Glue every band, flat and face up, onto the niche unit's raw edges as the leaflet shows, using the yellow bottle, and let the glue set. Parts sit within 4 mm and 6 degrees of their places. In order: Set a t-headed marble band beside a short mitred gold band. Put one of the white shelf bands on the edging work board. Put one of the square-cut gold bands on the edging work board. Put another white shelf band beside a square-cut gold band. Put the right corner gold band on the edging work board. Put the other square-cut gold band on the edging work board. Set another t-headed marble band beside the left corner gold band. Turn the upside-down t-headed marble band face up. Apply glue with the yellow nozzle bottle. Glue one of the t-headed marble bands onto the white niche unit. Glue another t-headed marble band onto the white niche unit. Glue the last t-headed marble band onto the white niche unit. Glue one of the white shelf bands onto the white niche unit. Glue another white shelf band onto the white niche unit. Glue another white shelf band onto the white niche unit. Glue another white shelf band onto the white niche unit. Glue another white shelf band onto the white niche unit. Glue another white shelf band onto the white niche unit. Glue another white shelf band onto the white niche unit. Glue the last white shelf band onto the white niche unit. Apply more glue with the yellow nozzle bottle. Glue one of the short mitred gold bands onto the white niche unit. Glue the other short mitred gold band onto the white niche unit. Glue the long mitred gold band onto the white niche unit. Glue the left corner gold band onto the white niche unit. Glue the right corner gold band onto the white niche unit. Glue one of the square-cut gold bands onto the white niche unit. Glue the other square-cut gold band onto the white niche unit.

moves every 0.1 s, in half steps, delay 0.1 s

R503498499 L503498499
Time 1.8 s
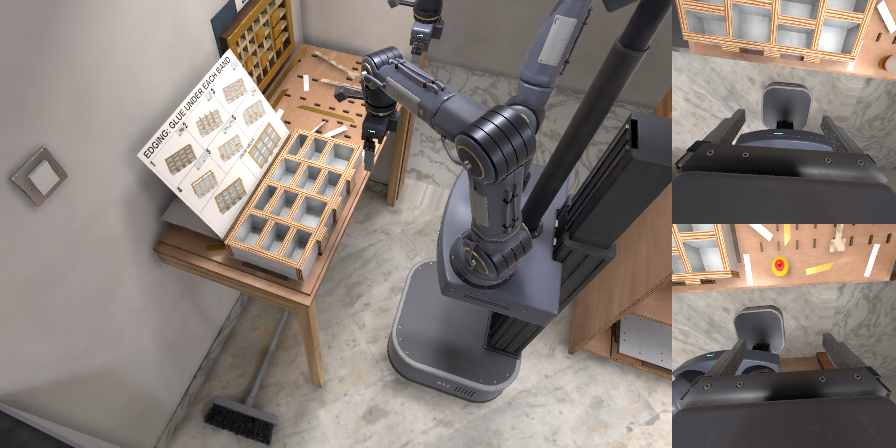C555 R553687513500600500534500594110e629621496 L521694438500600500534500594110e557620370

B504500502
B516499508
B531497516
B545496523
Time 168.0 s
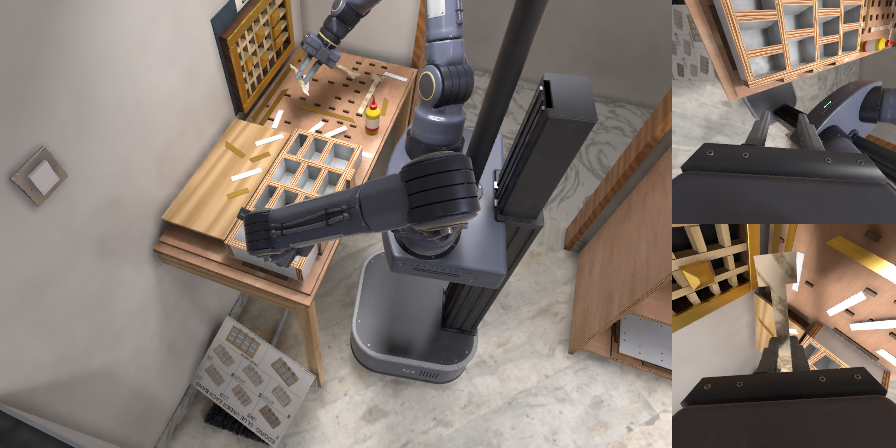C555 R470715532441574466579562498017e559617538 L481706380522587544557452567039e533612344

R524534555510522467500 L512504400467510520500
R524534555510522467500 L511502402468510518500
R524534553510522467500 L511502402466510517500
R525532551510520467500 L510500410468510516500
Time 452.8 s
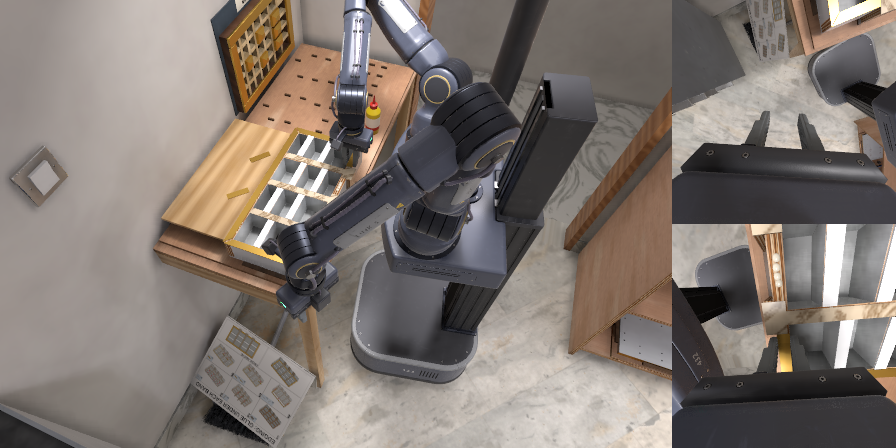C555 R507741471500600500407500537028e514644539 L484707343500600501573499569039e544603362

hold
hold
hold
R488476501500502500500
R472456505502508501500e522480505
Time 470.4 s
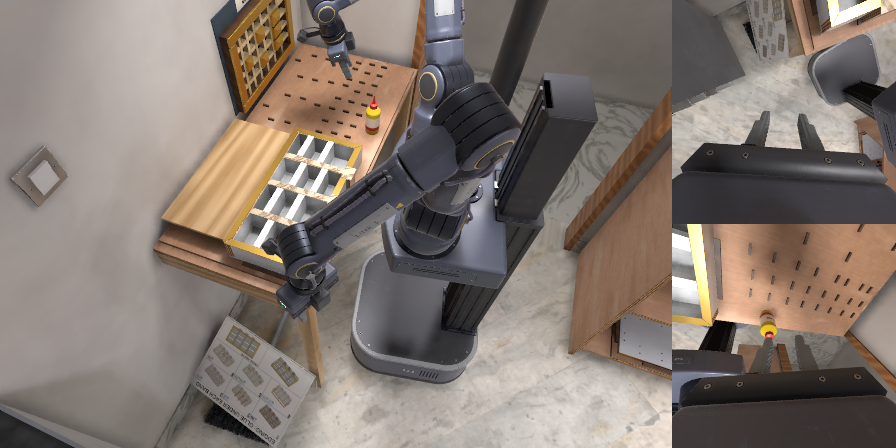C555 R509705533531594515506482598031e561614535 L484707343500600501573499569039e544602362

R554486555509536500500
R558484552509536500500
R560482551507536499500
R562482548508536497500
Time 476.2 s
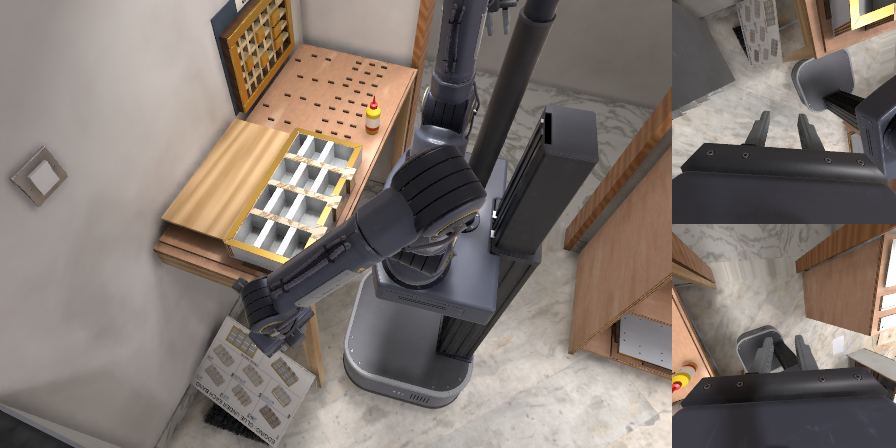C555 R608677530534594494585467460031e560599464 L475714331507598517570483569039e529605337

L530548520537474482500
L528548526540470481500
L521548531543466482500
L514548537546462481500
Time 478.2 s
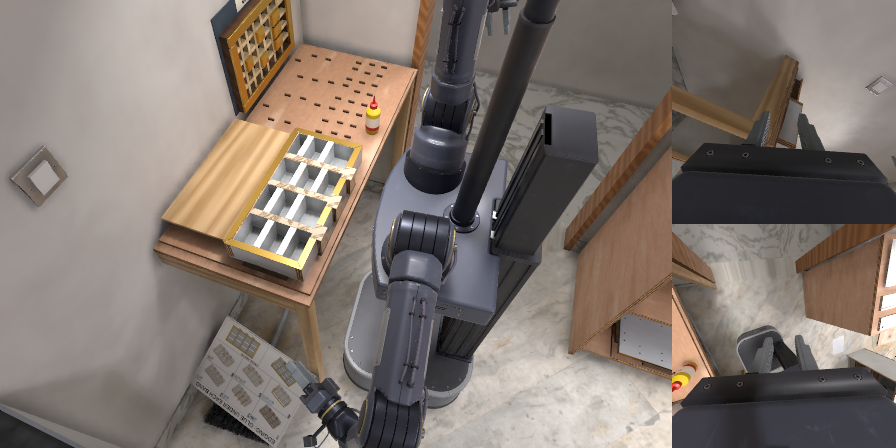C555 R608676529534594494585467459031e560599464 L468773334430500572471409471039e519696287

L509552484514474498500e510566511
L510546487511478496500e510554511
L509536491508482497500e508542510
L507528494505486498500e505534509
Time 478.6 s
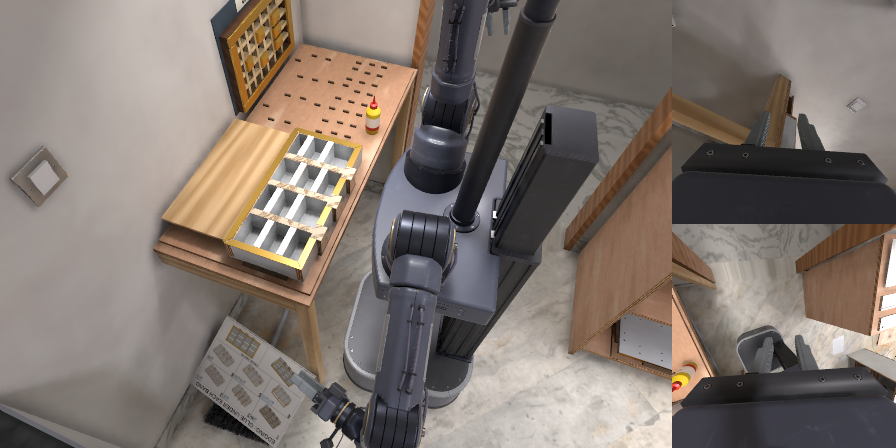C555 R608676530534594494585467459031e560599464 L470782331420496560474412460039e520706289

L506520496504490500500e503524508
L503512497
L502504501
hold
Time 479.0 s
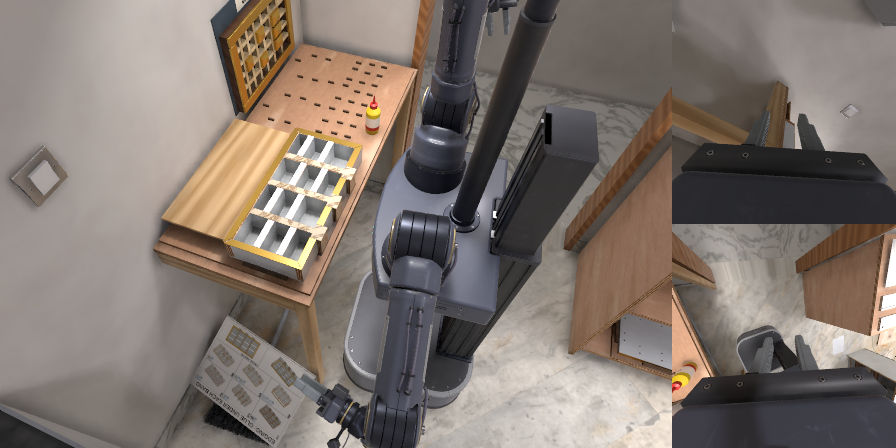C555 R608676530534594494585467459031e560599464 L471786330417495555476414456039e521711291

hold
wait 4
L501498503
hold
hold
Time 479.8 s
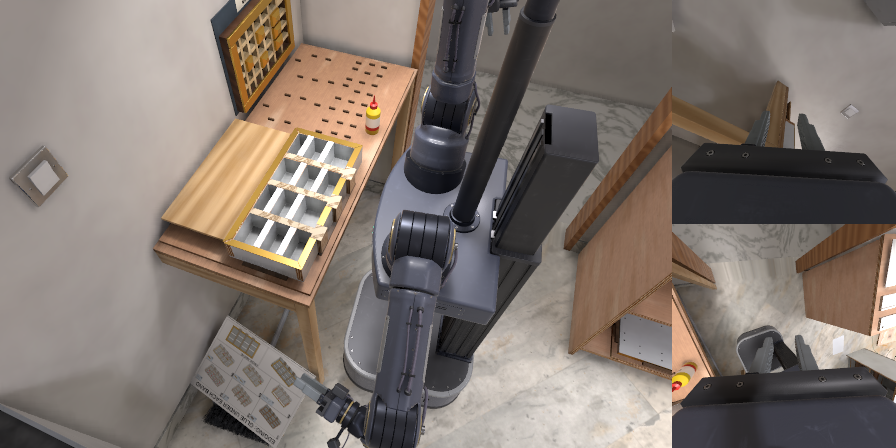C555 R608677530534594494585467460031e560599464 L471786331417495555476414456039e521711291

hold
L499500502
R500506500e500506500 L499506502e500506500
R500514500e500514500 L500512500e500512500
R501520503e500522500 L500520500e501520498
R501526503e500528500 L500524500e501524498
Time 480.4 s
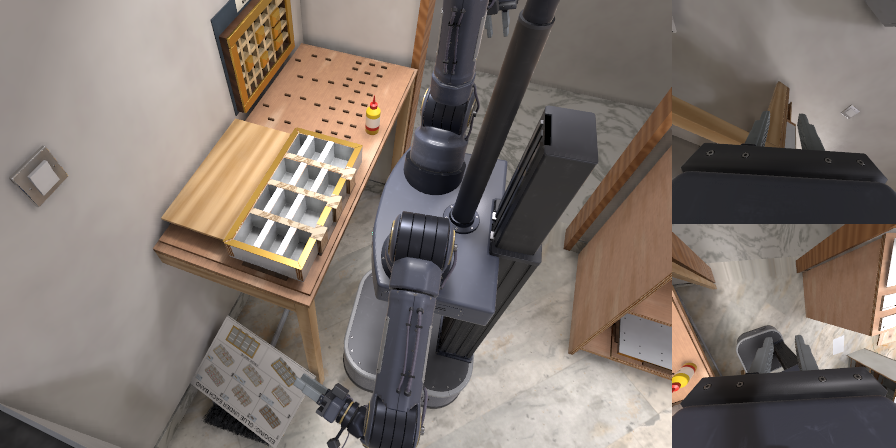C555 R608679530534594494585467459031e560601464 L471789331417495555476414456039e521714291

R502532501e500534500 L502530501e500532500
R500538500e500538500 L502538501e500538500
R500544500e500540500 L499544502e499544502
R499552502e501542503 L499550502e501550503
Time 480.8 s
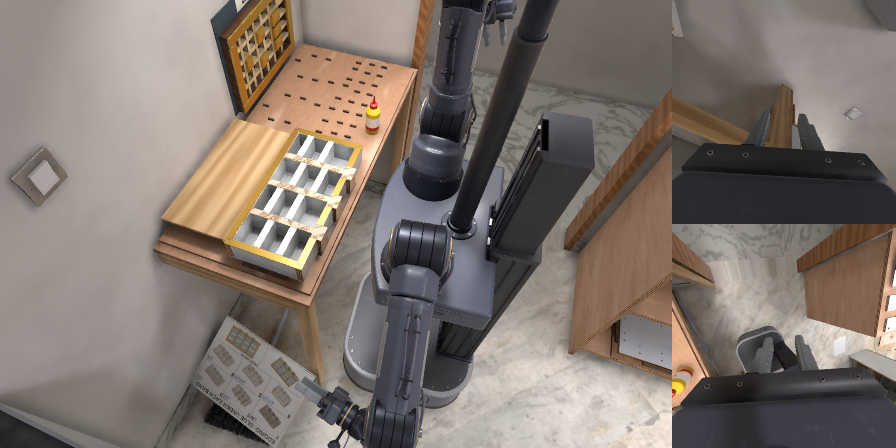C555 R608687529534594494585467460031e560609464 L471797331417495555476414456039e521722291

R501552503e501542503 L500550500e501550503
R502544501e500542500 L502544501e500544500
R502544501e500542500 L502542501e500542500
R499542502e500542500 L500542500e500542500
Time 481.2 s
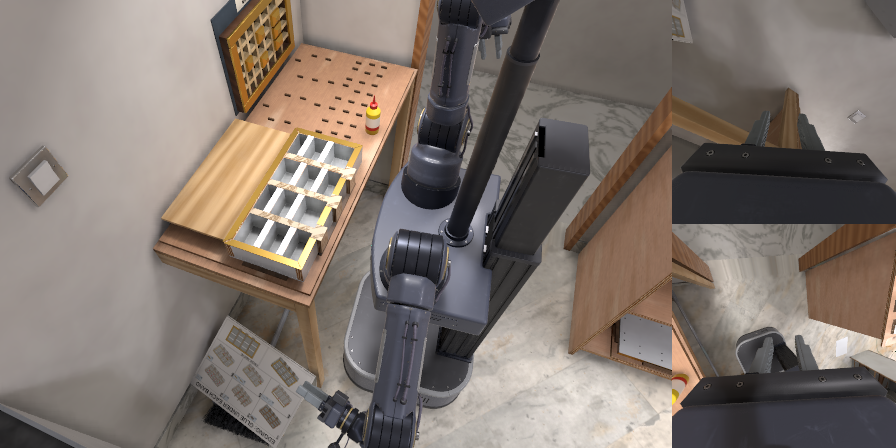C555 R608697529534594494585467460031e560618465 L471807331417495555476413456039e521732291

R499542502e500542500 L500540500e500540500
R502542501e500544500 L499542502e500542500
R502542501e501544498 L499540502e501540498
R500542500e500544500 L500542500e500542500
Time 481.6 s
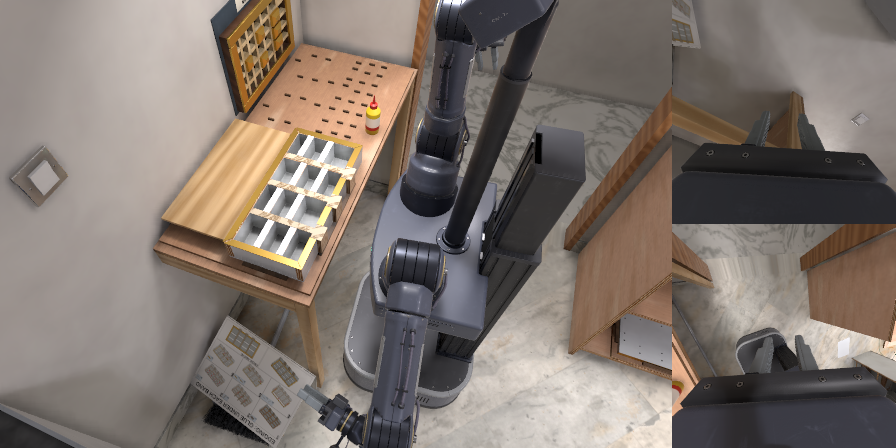C555 R608706529534594494585467460031e560627465 L471816331417495555476414456039e521741291

R499540502e498542499 L502540501e500540500
R502544501e500542500 L502542501e500542500
R502544501e500542500 L500542500e500542500
R500540500e500542500 L500540500e500540500
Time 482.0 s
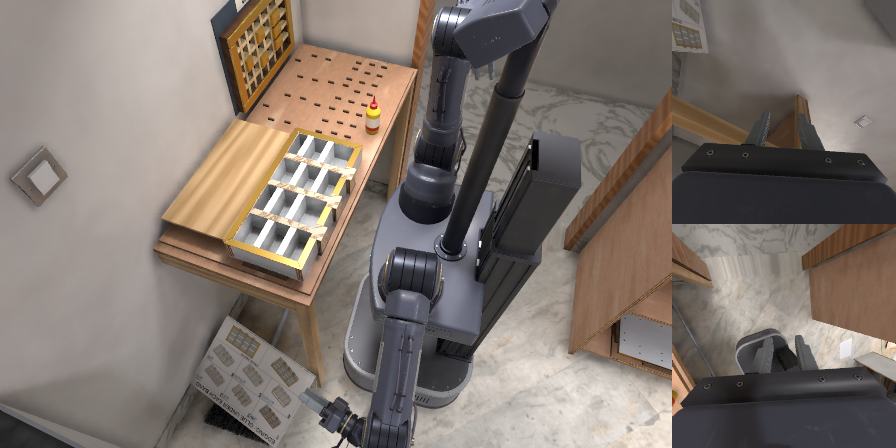C555 R608714529534594494585467459031e560634465 L471824331417495555476413456039e521748291

R499538502e500542500 L499538502e500538500
R501544503e502542501 L502542501e500542500
R501544503e502542501 L502542501e500542500
R500542500e500542500 L500542500e500542500
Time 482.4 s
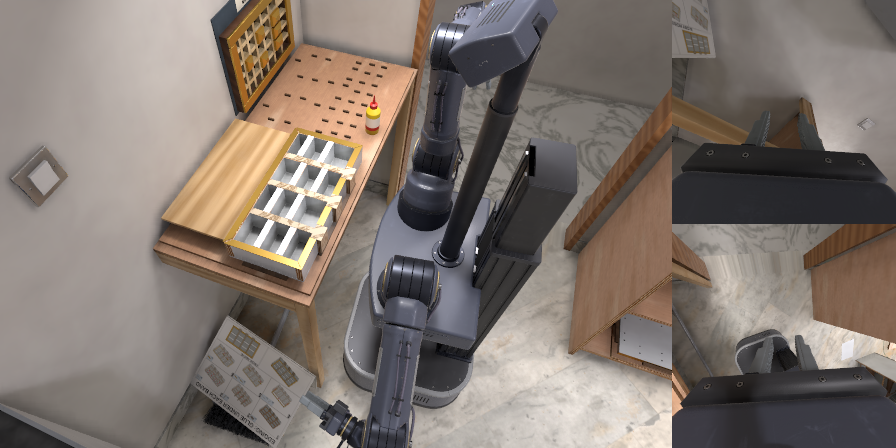C555 R608724530534594494585467460031e560645465 L471834331417495555476413456039e521759291

R500540500e498542499 L500540500e500540500
R500540500e498542499 L500538500e500538500
R502542501e500544500 L500540500e500540500
R501542503e500544500 L499542502e500542500
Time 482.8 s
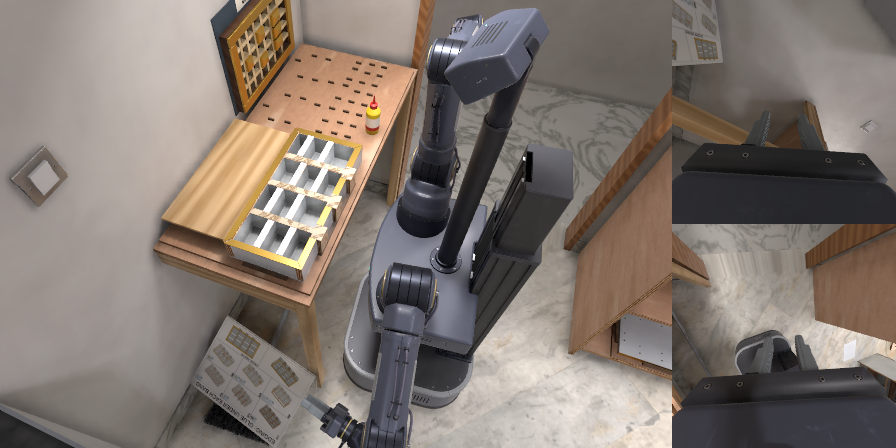C555 R608732529534594494585467459031e560651465 L471841331417495555476414456039e521766291

R501544503e500544500 L499544502e500544500
R500546500e500544500 L502544501e500544500
R500542500e501542498 L502540501e500540500
R500544500e500542500 L500542500e500542500
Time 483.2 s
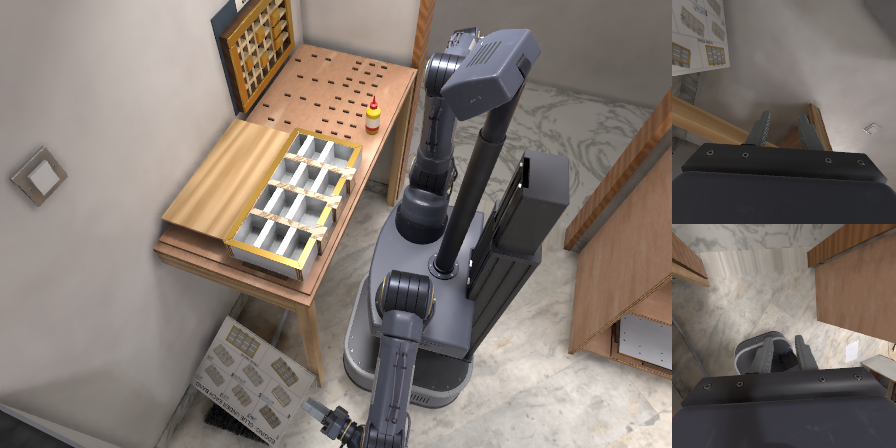C555 R608742529534594494585467460031e560663464 L471852331417495555476414456039e521777291

R501542503e500540500 L500540500e500542500
R502542501e500542500 L500542500e500542500
R502540501e500544500 L500540500e500540500
R500542500e500544500 L500542500e500542500
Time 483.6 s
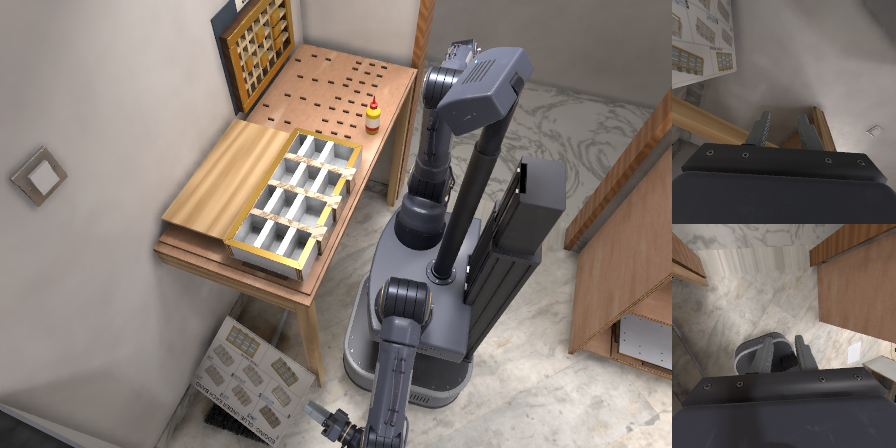C555 R608750529534594494585467460031e560670465 L471860331417495555476413456039e521784291

R499544502e500544500 L500542500e500542500
R499544502e500544500 L502544501e500544500
R500544500e500544500 L500542500e500542500
R500544500e500542500 L500542500e500542500
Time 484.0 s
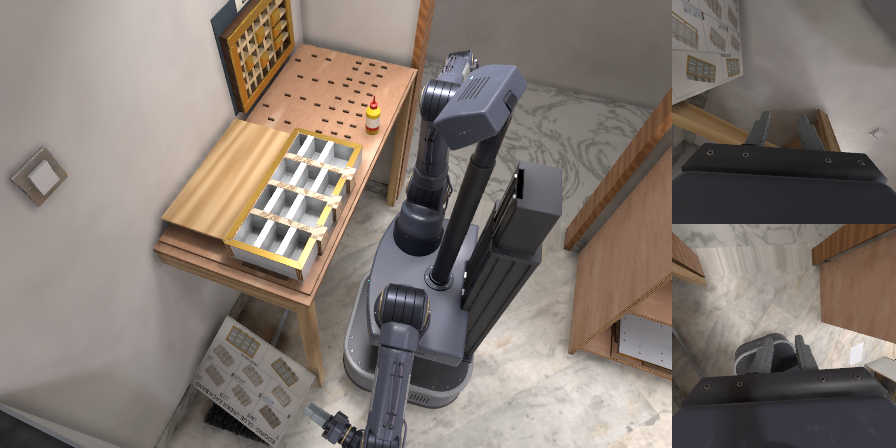C555 R608760530534594494585467460031e560681464 L471870331417495555476414456039e521795291

R502540501e500542500 L499540502e500540500
R501538503e500542500 L501538503e501538498
R500534500e499542497 L500532500e499534497
R500528500e497538497 L501526498e500526496
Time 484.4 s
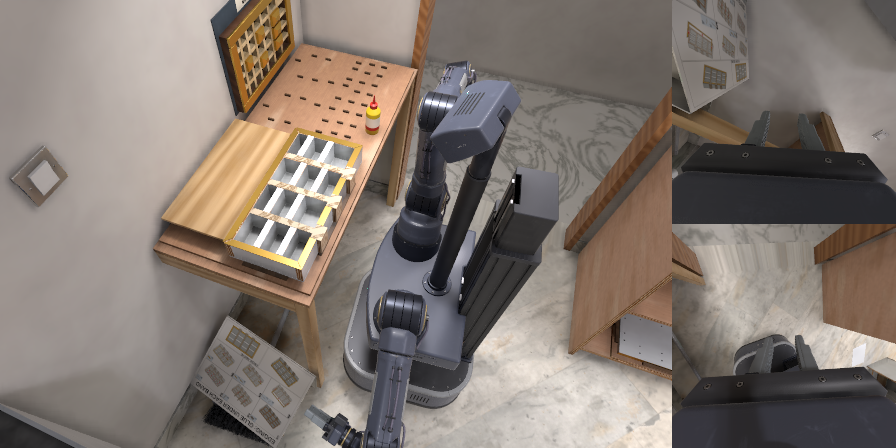C555 R608768530534594494585467460031e560690464 L471878331417495555476414456039e521803291

R500520500e499528497 L500520500e499520497
R501512503e500516500 L500512500
hold
R502504501
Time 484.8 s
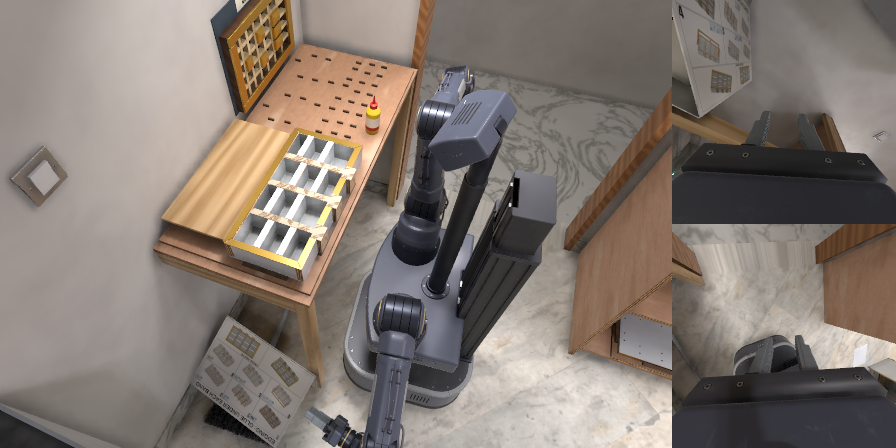C555 R608771530534594494585467459031e560694464 L471881331417495555476413456039e521806290

hold
hold
hold
R499504502 L501502503
R499512502e500510500 L501510503e500510500
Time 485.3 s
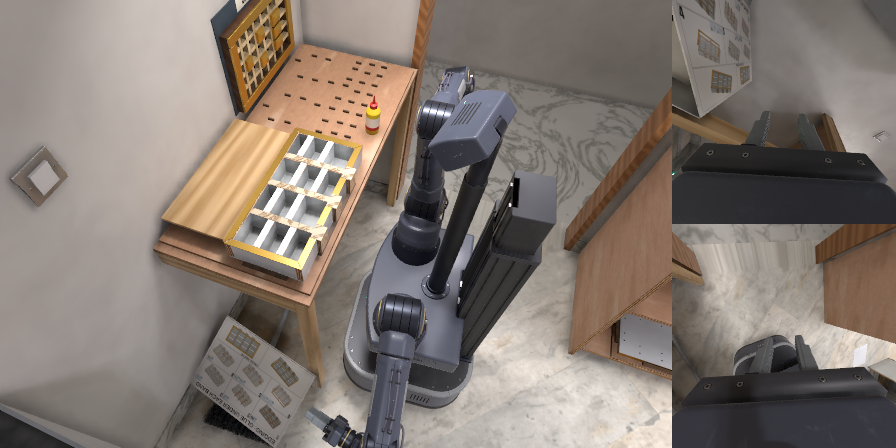C555 R608771530534594494585467459031e560694464 L471881331417495555476414456039e521806290

R500522500e500522500 L500522500e500522500
R500534500e500536500 L500534500e500534500
R500544500e500542500 L500542500e500544500
R500556500e501546503 L500554500e501554503
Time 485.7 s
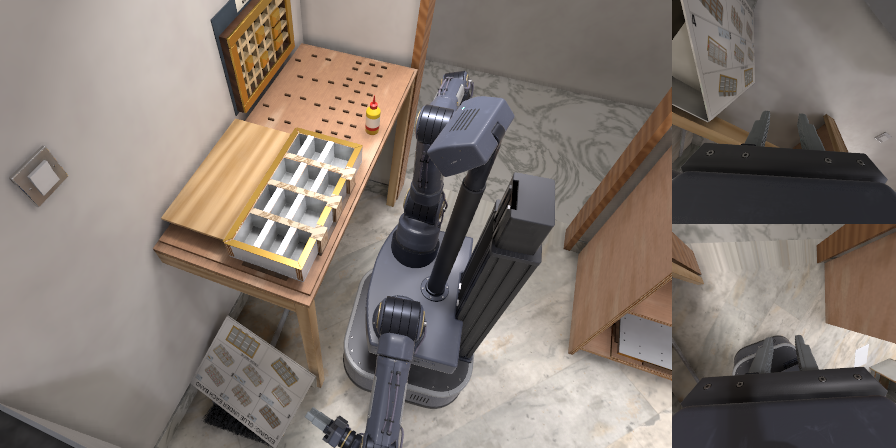C555 R608777530534594494585467459031e560698464 L471887331417495555476414456039e521811291

R502554501e503544503 L500554500e500554504
R502548501e501544503 L500548500e501548503
R499544502e500544500 L500542500e500542500
R499544502e500544500 L500542500e500542500
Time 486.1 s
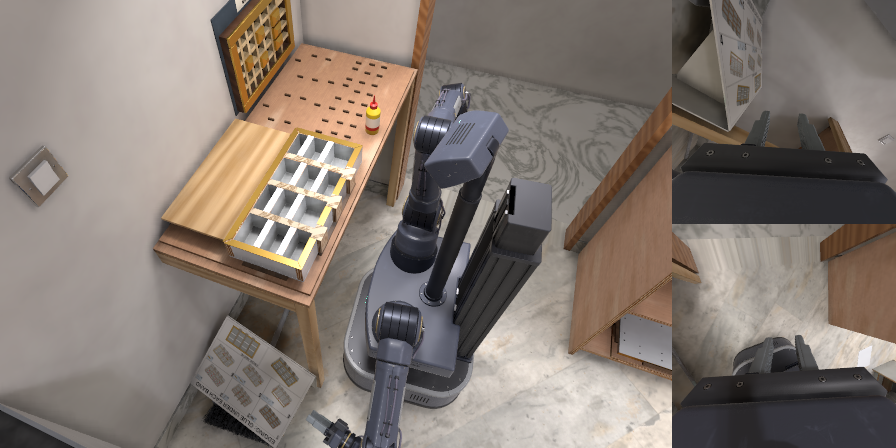C555 R608789530534594494585467459031e560710465 L471899331417495555476413456039e521824291

R500544500e500542500 L500542500e500542500
R502540501e500542500 L500540500e500540500
R500540500e500542500 L500540500e500542500
R500542500e500542500 L500540500e500542500
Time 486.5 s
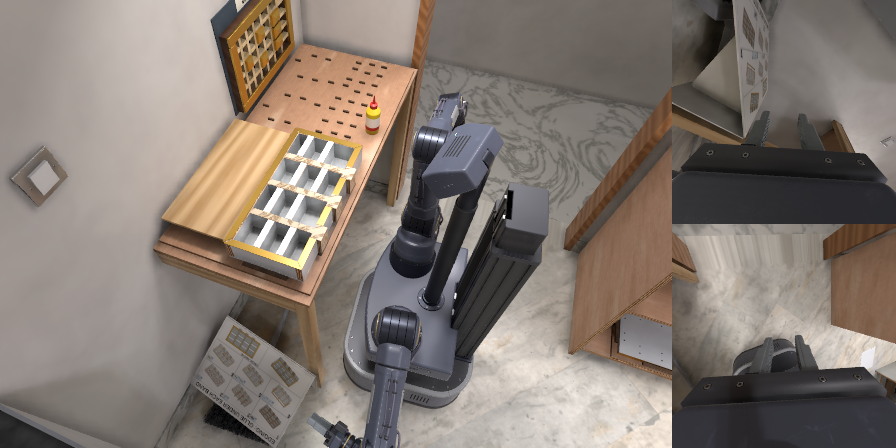C555 R608797530534594494585467459031e560716465 L471906331417495555476414456039e521831291

R500542500e500542500 L500540500e500542500
R502540501e500542500 L502540501e500540500
R501540503e500542500 L502540501e500540500
R499542502e500542500 L500540500e500542500
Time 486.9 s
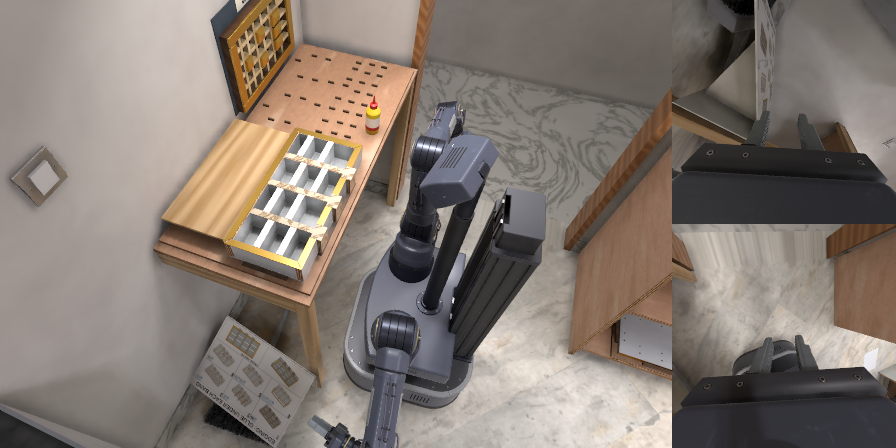C555 R608806530534594494585467459031e560725464 L471915331417495555476414456039e521839291

R500542500e500542500 L500540500e500540500
R500536500e499540497 L500536500e501536498
R500530500e499542497 L500530500e500530496
R500518500e499530497 L500518500e500518496
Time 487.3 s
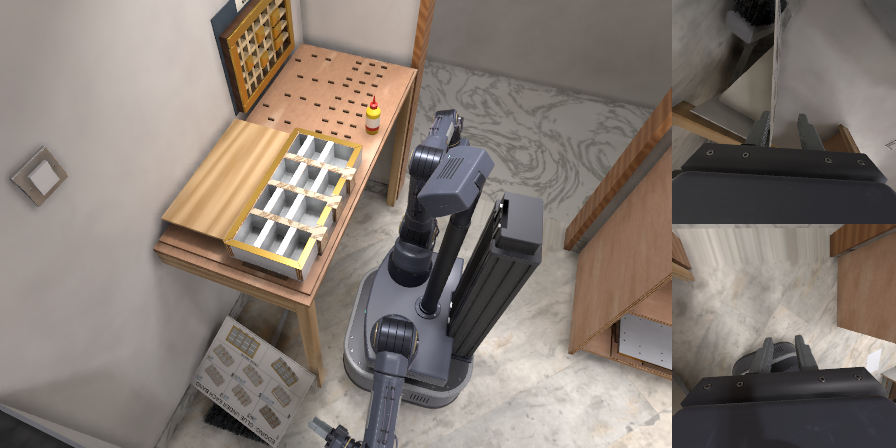C555 R608814530534594494585467459031e560736464 L471924331417495555476414456039e521849291

L500506500
hold
R501502503
hold
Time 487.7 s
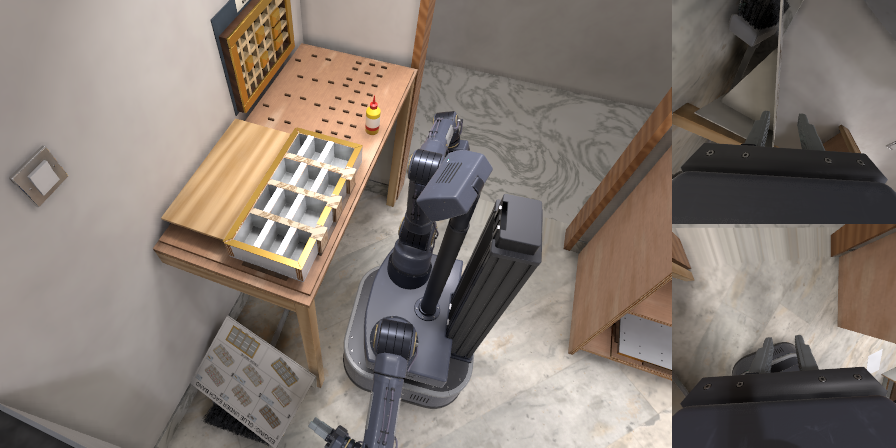C555 R608815530534594494585467459031e560738464 L471925331417495555476413456039e521850290

hold
L489504519500500500491
L476508539
L464508550
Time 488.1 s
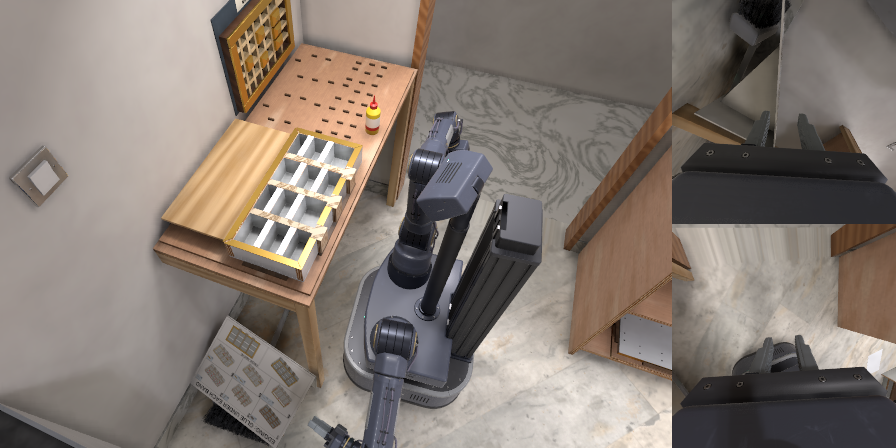C555 R608815530534594494585467459031e560738464 L470925334417495556476414456039e521850291

L461506548
L463502538
L468500527
L481498513
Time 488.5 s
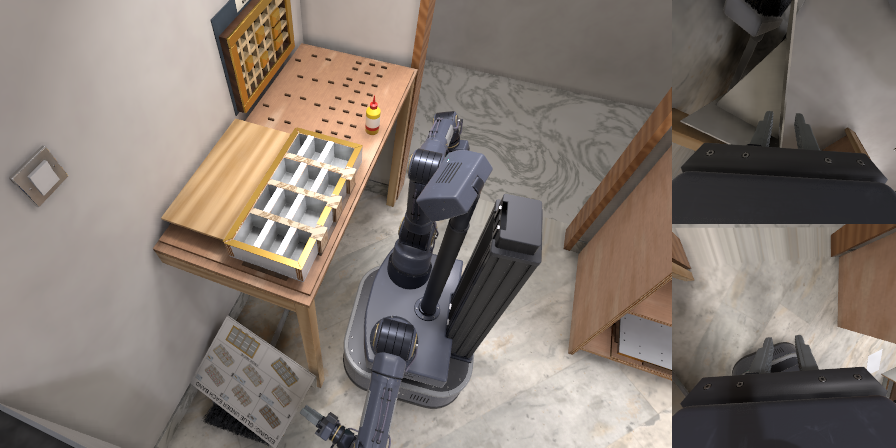C555 R608815530534594494585467460031e560738464 L462926343417494555476414456030e516853293

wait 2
L500500500
hold
L497500503
L493498506
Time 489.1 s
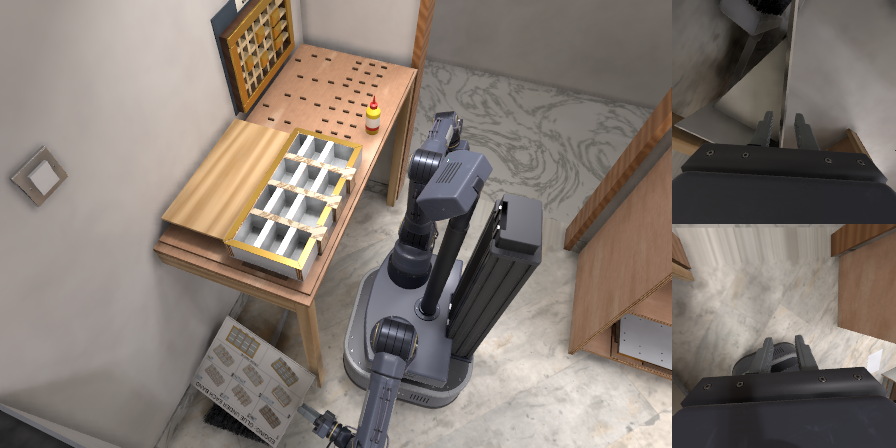C555 R608815530534594494585467460031e560738464 L460926344417495555476414456030e515854294

L490498507
L490498507
L490500507
L490500507
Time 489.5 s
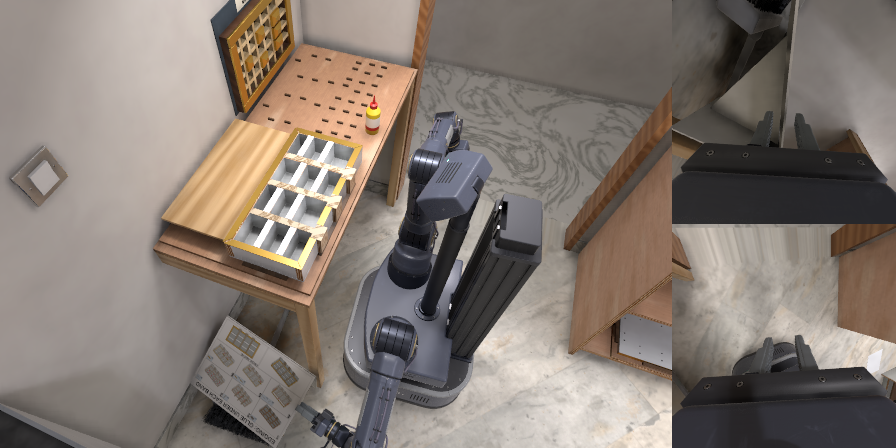C555 R608815530534594494585467460031e560738464 L458926345417495555476414456030e514854294

L489498506
L490498507
L490498507
L490498507
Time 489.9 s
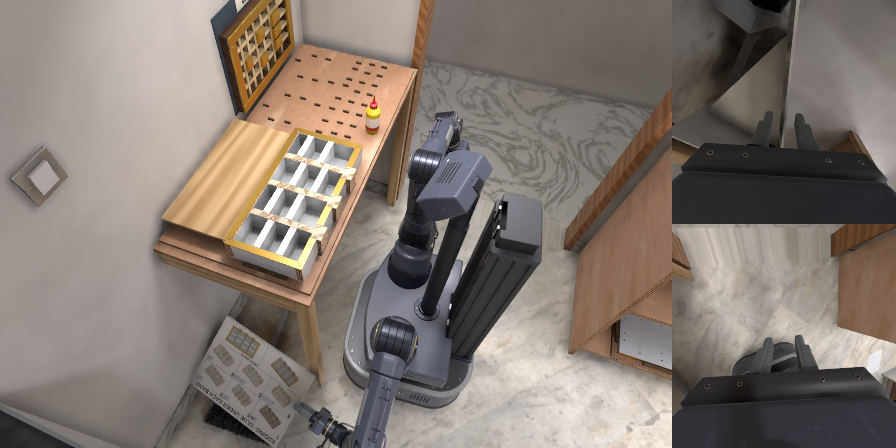C555 R608815530534594494585467460031e560738464 L456926347417495555476414456030e512854295

L490498507
L490500507
L490500507
L490498507
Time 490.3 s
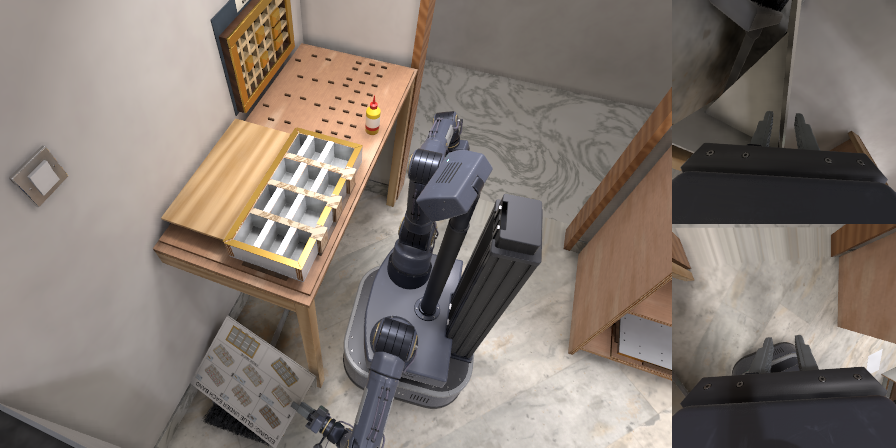C555 R608815530534594494585467460031e560738464 L454926348417495556476414456030e511854295

L490498507
L490498507
L490498507
L490498507
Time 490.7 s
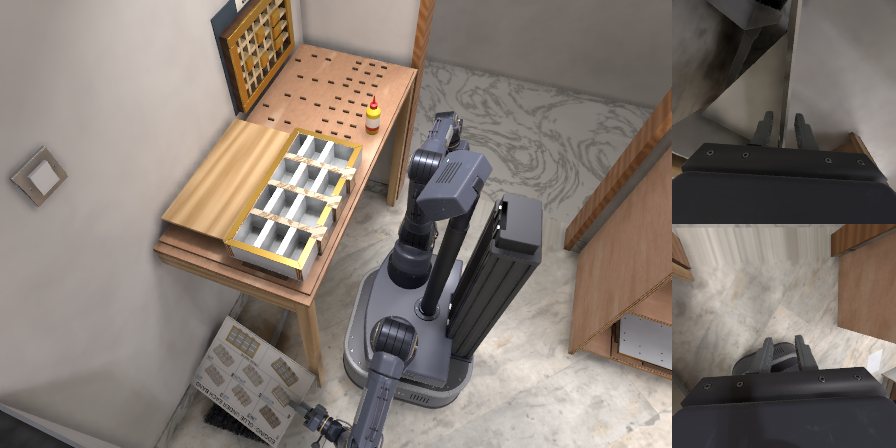C555 R608815530534594494585467460031e560738464 L452926349417495555476414456030e510854295

L490500507
L490500507
L490498507
L490498507
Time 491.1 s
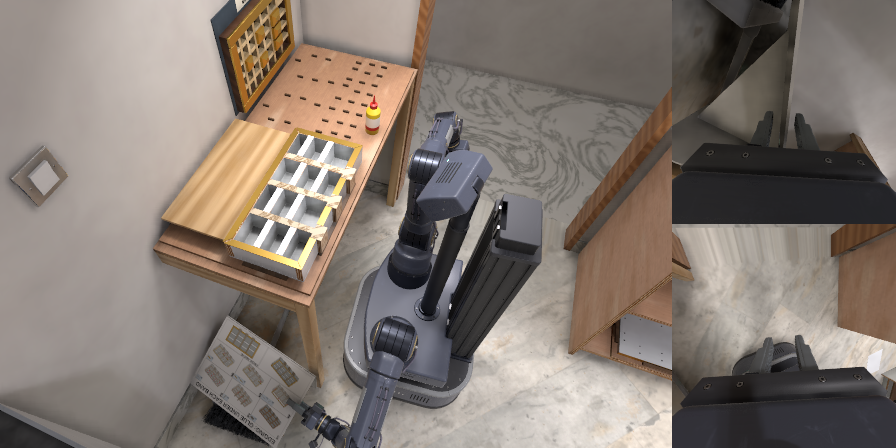C555 R608815530534594494585467460031e560738464 L450926351417495556476414456030e509855296

L490498507
L490498507
L490498507
L490498507
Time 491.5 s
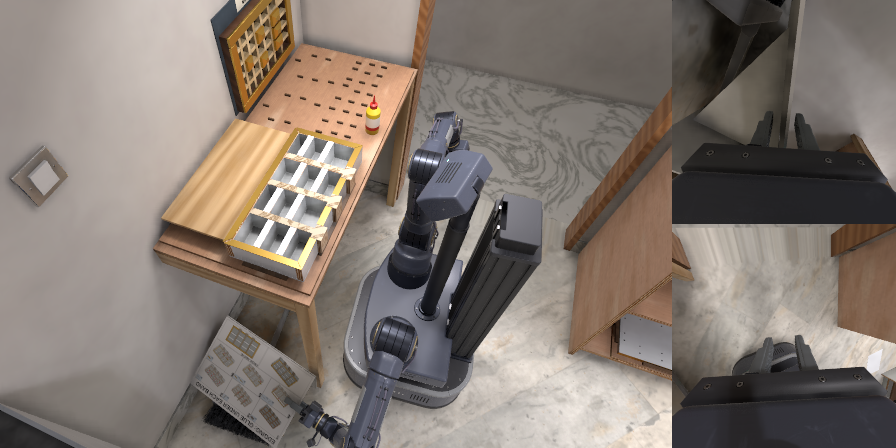C555 R608815530534594494585467460031e560738464 L448925352417495555476414456030e508855297

L490498507
L490498507
hold
hold
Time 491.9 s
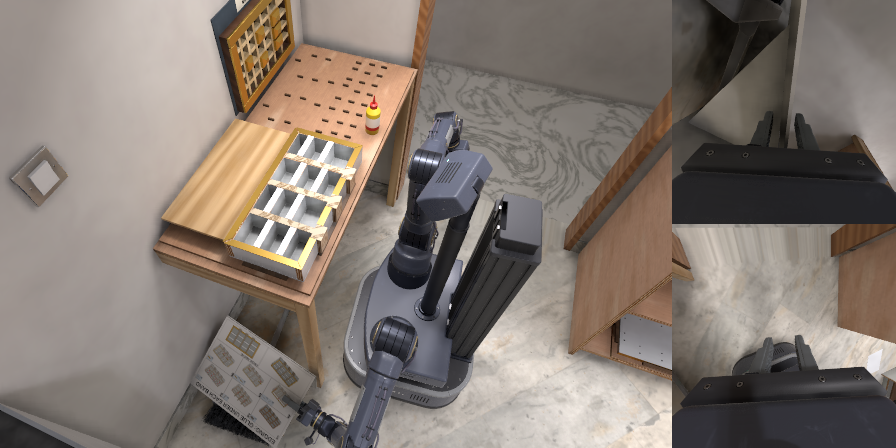C555 R608815530534594494585467460031e560738464 L446925353417495555476414456030e507855297

L500500500
hold
hold
hold
L500498500500500500469
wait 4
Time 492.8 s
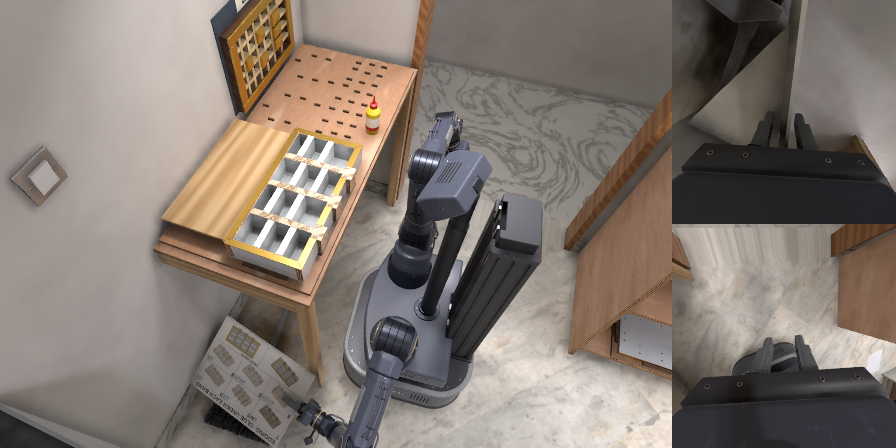C555 R608815530534594494585467460031e560738464 L446925353417495555476414456015e507855297

hold
hold
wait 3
L503496499
L503492497
